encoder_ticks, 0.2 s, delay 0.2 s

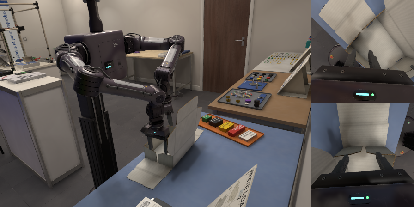R joints 79 28 -108 89 -67 -10 61, 458 -117 86, 1 -1 -100, -100 0 -1, 76. L joints 88 25 -114 106 -68 -17 28, 415 90 124, 14 5 -99, 62 -78 5, 34. Torso joints 836. Base. Camera 930 -828 675, -51 77 -38, 85 53 -7
2950,2369,824,3065,1282,1934,2737,76,3046,2337,755,3258,1274,1851,2371,34,836,0,0,2048

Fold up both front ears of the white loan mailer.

2934,2357,817,3023,1295,1956,2710,79,3085,2387,688,3285,1359,1821,2067,34,834,0,0,2048
